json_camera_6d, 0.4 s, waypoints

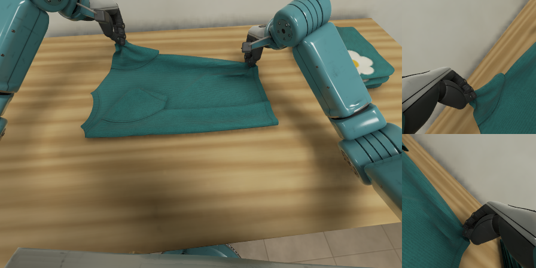R 145 -211 541, -1 42 91, -11 -90 42, 0, tips 16 44 122, 22 53 125, 6 53 124. L -223 -254 505, 1 40 91, -17 90 -40, 0, tips 13 -50 121, 21 -48 123, 4 -54 125. Base. Camera 1196, 0 -51 -86
{"right": {"position": [0.145, -0.211, 0.541], "rotation": [-0.994, 0.091, -0.054, -0.105, -0.902, 0.418], "gripper": 0.000, "thumb": [0.016, 0.044, 0.122], "index": [0.022, 0.053, 0.125], "middle": [0.006, 0.053, 0.124]}, "left": {"position": [-0.223, -0.254, 0.505], "rotation": [0.986, 0.146, -0.081, -0.166, 0.903, -0.397], "gripper": 0.000, "thumb": [0.013, -0.050, 0.121], "index": [0.021, -0.048, 0.123], "middle": [0.004, -0.054, 0.125]}, "base": [0.000, 0.000, 0.000]}

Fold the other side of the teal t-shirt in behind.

{"right": {"position": [0.146, -0.205, 0.535], "rotation": [-0.994, 0.092, -0.053, -0.105, -0.914, 0.391], "gripper": 0.000, "thumb": [0.021, 0.076, 0.103], "index": [0.019, 0.029, 0.112], "middle": [0.005, 0.041, 0.118]}, "left": {"position": [-0.222, -0.237, 0.484], "rotation": [0.997, 0.068, -0.031, -0.075, 0.920, -0.385], "gripper": 0.000, "thumb": [0.020, -0.076, 0.104], "index": [0.019, -0.030, 0.112], "middle": [0.005, -0.041, 0.118]}, "base": [0.000, 0.000, 0.000]}
